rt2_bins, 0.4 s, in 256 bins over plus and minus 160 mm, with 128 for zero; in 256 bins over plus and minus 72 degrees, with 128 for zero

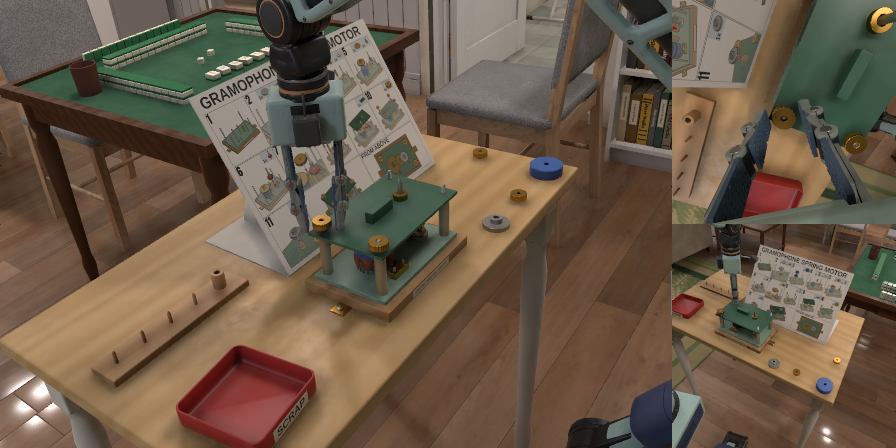R 552 -28 126, 0 -1 -100, -93 -38 0, 37. Camera 189 698 611, 36 -77 -53, -92 -37 -10

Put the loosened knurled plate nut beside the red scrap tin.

0 128 128 128 128 127 36 187
